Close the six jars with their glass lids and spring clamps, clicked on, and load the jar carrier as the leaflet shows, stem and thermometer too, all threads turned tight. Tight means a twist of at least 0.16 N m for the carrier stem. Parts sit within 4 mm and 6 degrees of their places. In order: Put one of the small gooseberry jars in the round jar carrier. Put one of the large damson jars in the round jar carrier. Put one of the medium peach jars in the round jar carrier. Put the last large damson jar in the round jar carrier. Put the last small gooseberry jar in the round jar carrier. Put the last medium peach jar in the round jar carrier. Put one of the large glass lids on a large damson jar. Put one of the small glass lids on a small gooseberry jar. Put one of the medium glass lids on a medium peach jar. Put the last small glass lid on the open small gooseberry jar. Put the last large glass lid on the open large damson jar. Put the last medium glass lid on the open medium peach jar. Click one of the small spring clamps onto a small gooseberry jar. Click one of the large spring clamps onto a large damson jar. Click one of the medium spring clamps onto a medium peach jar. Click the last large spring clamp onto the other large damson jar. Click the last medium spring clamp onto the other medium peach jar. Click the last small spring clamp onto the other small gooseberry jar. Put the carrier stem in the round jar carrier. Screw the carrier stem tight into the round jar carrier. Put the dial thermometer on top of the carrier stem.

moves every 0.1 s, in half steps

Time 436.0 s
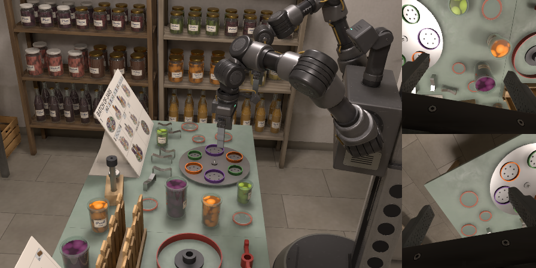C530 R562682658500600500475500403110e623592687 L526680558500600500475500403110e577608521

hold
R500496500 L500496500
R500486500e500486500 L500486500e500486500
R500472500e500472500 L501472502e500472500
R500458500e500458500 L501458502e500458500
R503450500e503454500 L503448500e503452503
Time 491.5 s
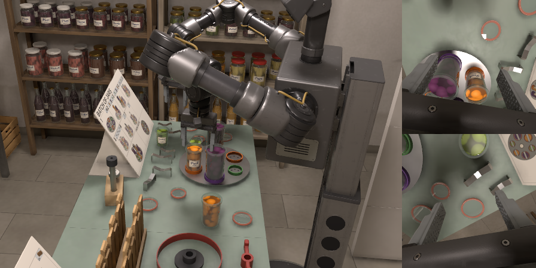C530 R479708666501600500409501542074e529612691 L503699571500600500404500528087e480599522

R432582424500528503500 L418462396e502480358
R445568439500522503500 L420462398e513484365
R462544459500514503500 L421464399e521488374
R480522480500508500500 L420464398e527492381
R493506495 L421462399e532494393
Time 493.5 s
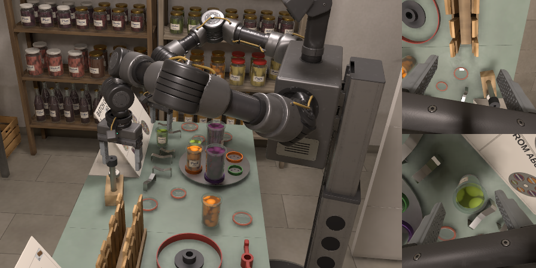C530 R468725653500600500418500557074e517626678 L453676507500600500404500528087e494595464

R508546512
R504546507500500500500
R503540503
R502530499
hold
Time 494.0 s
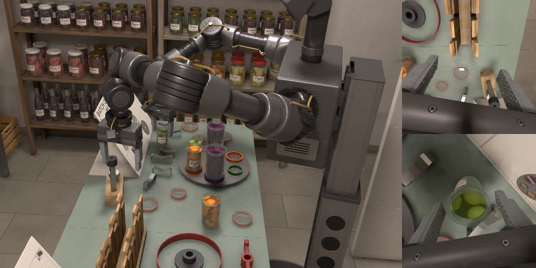C530 R468734654500600500418500557074e516632678 L453676507500600500404500528087e494595464

R500506500
hold
hold
hold
R500498500500500500460
R501498502500500500460
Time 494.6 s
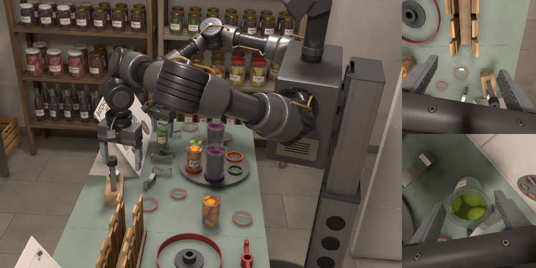C530 R468735654500600500418500557064e516633678 L453676507500600500404500528087e494595464

R501500502500500500460
R500500500500500500460
R500500500500500500490
R500500500500500500490
R504490499500500500490
R511470498
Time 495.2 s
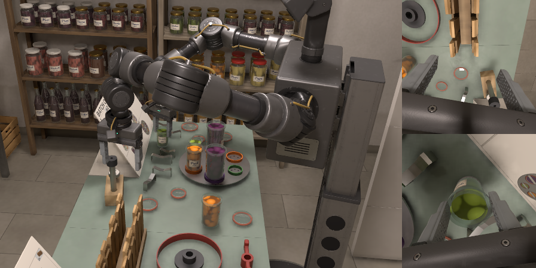C530 R469734654500600500418500557057e516633678 L452676507500600500404500528087e494595464

R523442496
R537414491500502500500
R550398488
R560388487
R562390486499502498500
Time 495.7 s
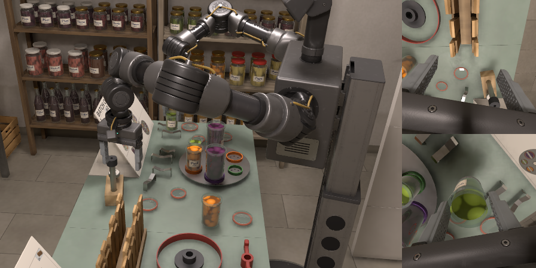C530 R480711652499600500418499558057e523618686 L453676507501600500404500528087e494595464

R558396487
R547416491500502497500
R534438494502502499500
R520464496e515470503
R509482498e508484501
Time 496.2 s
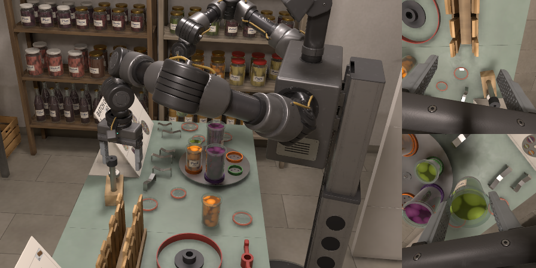C530 R489695650500600501419499559057e531605690 L453676507500600500404500528087e494595464

Re502496499
hold
hold
B500500501
B500500510
B500500524
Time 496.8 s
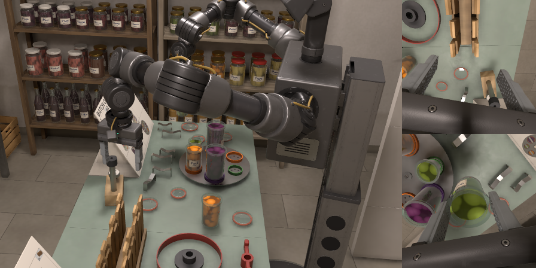C530 R488695650500600500419500558057e530605689 L453676506500600500404500527087e495595463

R500498497 L502500496 B500500532
R500498494 B500500527
B498500514
L500498503 B491500509
B478500515
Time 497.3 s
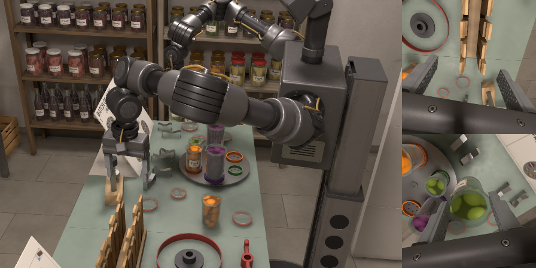C530 R483695639500600501414500551057e522605683 L459677494501600500402501519087e505595454

L505496503 B464499527
L513496494 B453498537
L515496487 B446498543
R508492493 B441498545
B439497547
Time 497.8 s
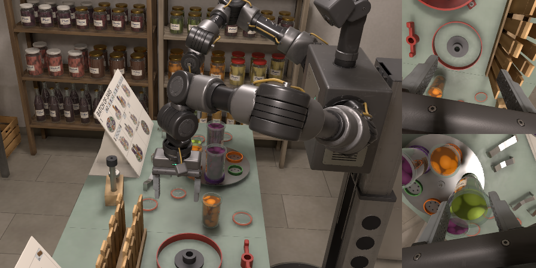C530 R501694619500600501408499539057e532605668 L498676471500600500400500505087e548595439

B442497546
B447498540
B456499532
B468499524
R494502502499500498500 L493502504 B481499515
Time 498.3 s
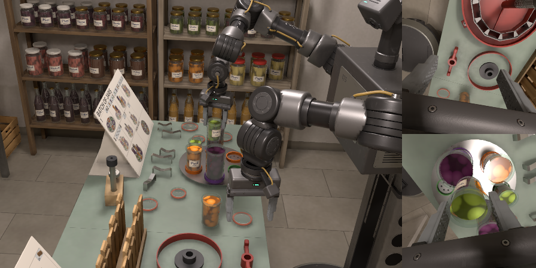C530 R521694601499600501403499525057e544605654 L539676455500600500400500491087e592596430

R493504504 L488504505
L488504505
hold
hold
hold
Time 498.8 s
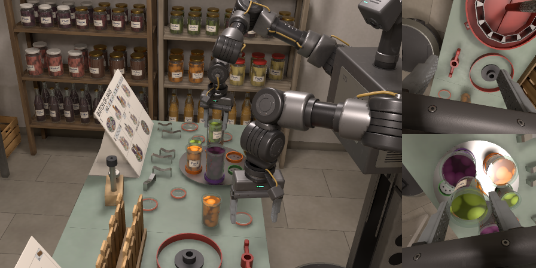C530 R521695601500600500403500525057e545605654 L539676455501600500400501491087e594595430

hold
hold
hold
hold
hold
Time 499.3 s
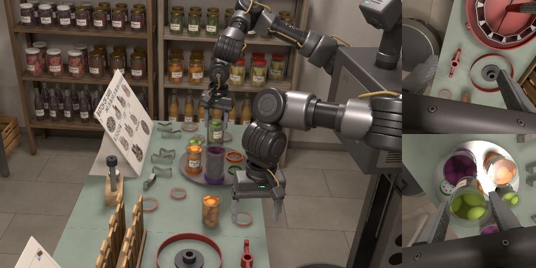C530 R521695601500600500403500525057e545605654 L540676455501600500400501491087e594595430

hold
R525498505 B500500500
R548500509500502500500
R571506515500504500500
R582516519
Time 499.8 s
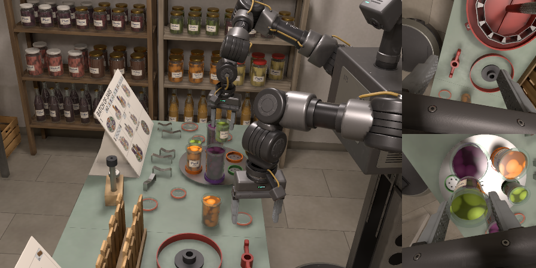C530 R529695602500600500403500526057e546605657 L540676455501600500400501490087e594595430

R573540517500502500500
R553566510500502500500
R534594505e479562497
R521606503e477572491
R514598504e480570489
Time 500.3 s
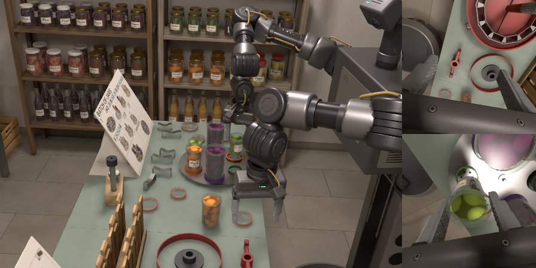C530 R541714605500600500404500527057e543617659 L540676455500600500400500490087e594596430

R508574503
R507544502
R503518500
hold
R500500500
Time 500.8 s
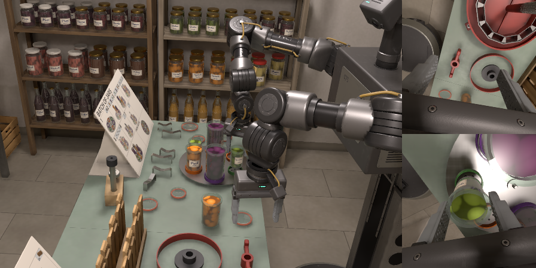C530 R542724605500600500404500527057e541625658 L540676455500600500400500490087e594595430

hold
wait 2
R500510500
R500520497
R500526497
R499522498
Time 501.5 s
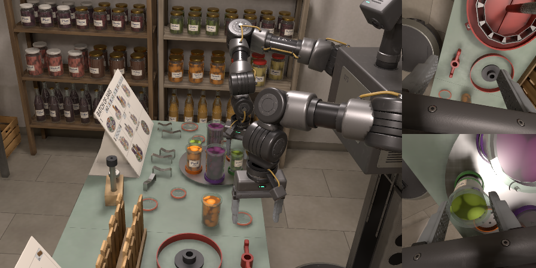C530 R542728605500600500404500527057e541628657 L540676455500600500400500490087e594595430

R500520500
R500516500
R500510500500502500500
R500504500
hold
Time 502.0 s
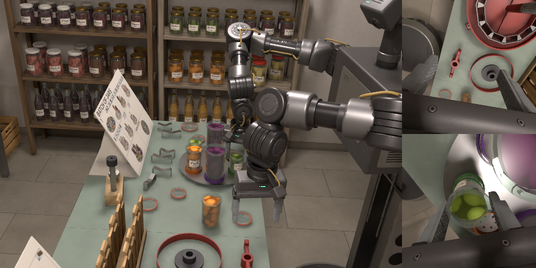C530 R542731605500600500404500528057e540631657 L540676455500600500400500491087e594595430

hold
R501504502500500500527
hold
hold
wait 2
R500500500
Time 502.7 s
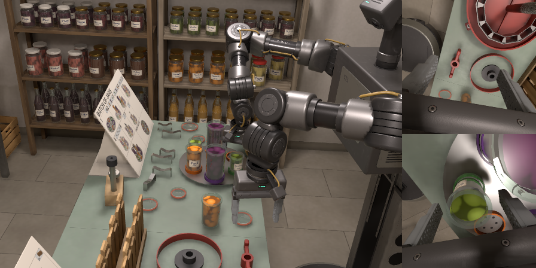C530 R542732605500600500404500528084e540631657 L540676455500600500400500490087e594595430

R500484497
R500456497
R498424494
R495398488e513420500
R492400472e511418485
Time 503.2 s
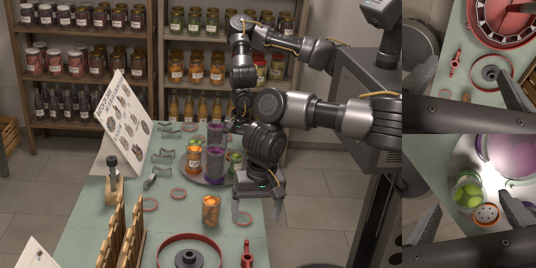C530 R542718604500600500404500528084e542621658 L540676455500600500400500490087e594595430

R486422454e503436463
R476454426e490466430
R462478392e480484398
R457498368e478502374
R455510356499500498500e483514361
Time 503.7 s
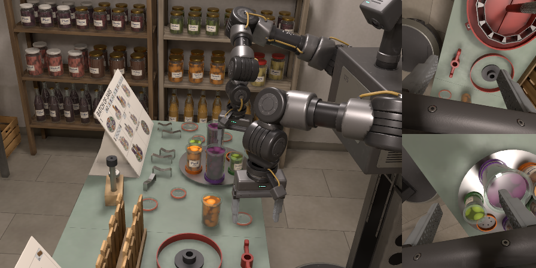C530 R535707583500600500404500528084e539613638 L540676455500600500400500490087e594596430

R455518356
R455524359
R456528361
R455530362
R459528377
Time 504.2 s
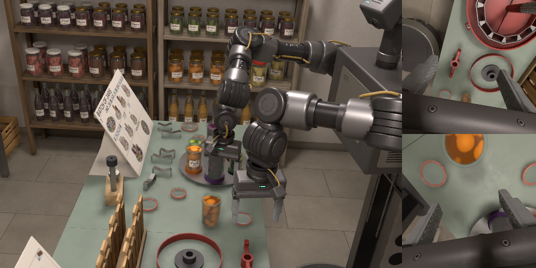C530 R524713548501600500404501528084e541620602 L540676455500600500400500490087e594595430

R467522401
R478514435
R488508468
R492504491
hold
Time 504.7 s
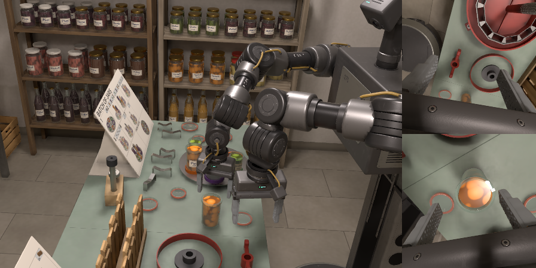C530 R519716532501600500404501528084e547626584 L540676455500600500400500491087e594595430

hold
R500500500
hold
R501502502
R497516508
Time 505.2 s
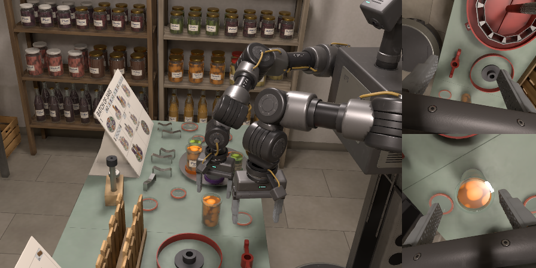C530 R519716532500600500404500528084e547626584 L540676455500600500400500490087e594595430

R494532511
R494544511501500502500
R497548508
R498542504
R498530501
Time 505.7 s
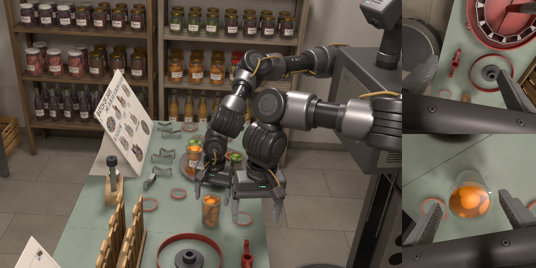C530 R518726534500600500404500528084e546633584 L540676455500600500400500490087e594595430

R500516500
hold
hold
hold
R500498500500500500460
R500498500500500500460
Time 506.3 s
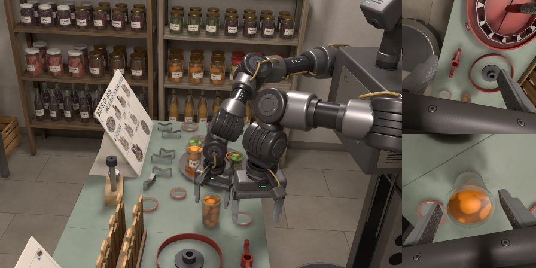C530 R518728534500600500404500528084e546634584 L540676455500600500400500490087e594595430

R500500500500500500460
hold
R501500502500500500460
R501500502500500500490
R502488506500498500490
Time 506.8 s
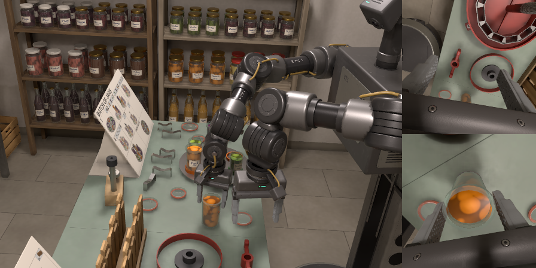C530 R518728534500600500404500528068e546634584 L540676455500600500400500490087e594595430

R506466516500498500490
R509440537500494500500
R515420563500490500500
R521414582500488500500
R524412593499486498500
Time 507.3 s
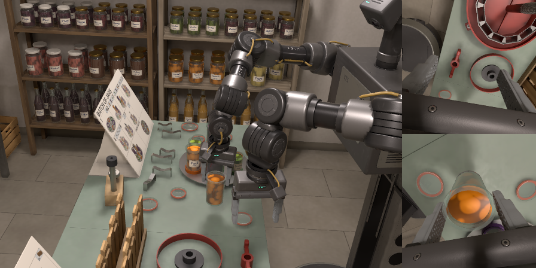C530 R521712547499600500402499521068e541621598 L540676455500600500400500491087e594595430

R527416596499484498500
R527416596500484500500
R527418596502484499500e510428600
R527420598502484499500e517432602
R528434606502484499500e520444609
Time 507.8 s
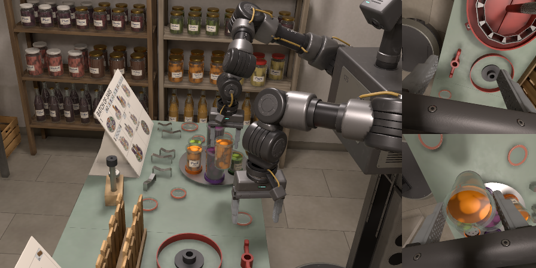C530 R528693571499600500400499507068e542604625 L540676455500600500400501490087e594595430

R530456614500482500500e521462616
R532478620499482498500e524480619
R533492624500480497500e530488620
R533502624502480499500
R534514622502482499500
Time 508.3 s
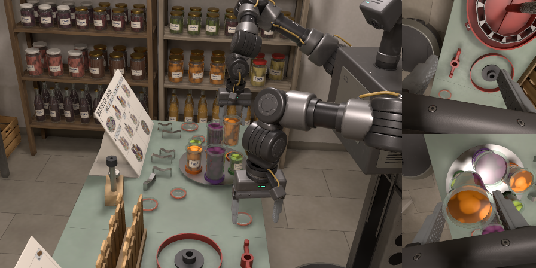C530 R536690601500600500400500491068e548599655 L540676455500600500400501491087e594596430

R531532616500482500500
R529554607500482500500
R524576593500486500500
R521592577502488499500e511564559
R516594555502492499500e503564540
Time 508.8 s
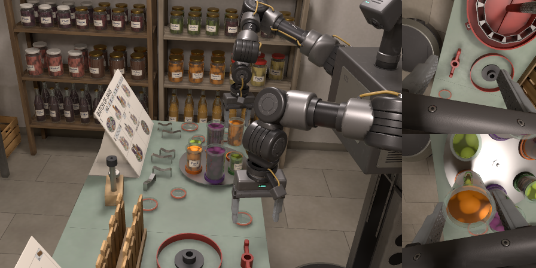C530 R542707625500600500402500478068e554611678 L540676455500600500400500490087e594596430

R510584533502494499500e496558520
R506560516e494542508
R502532506e496522501
Re498508501
R502500499
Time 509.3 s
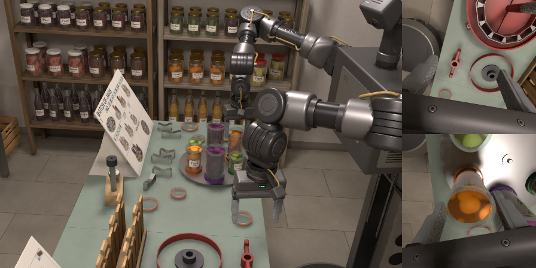C530 R543718628500600500403500476068e553620680 L540676455500600500400500490087e594596430

hold
hold
hold
R500508500
R503518500
R503522500
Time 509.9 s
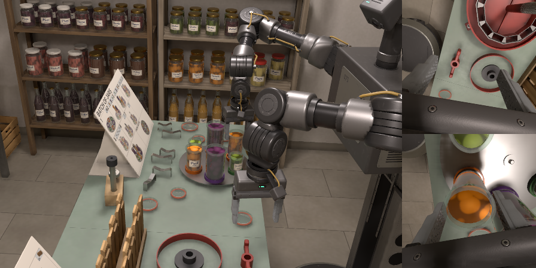C530 R543721628500600500403500476068e553622680 L540676455500600500400500490087e594595430

R500520500
R500518500
R502516499
R500508500
hold
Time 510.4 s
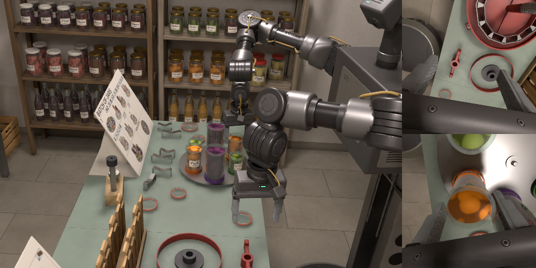C530 R543725628500600500403500476068e552625680 L540676455500600500400500490087e594595430

hold
hold
R501504502500500500526
hold
hold
R500502500
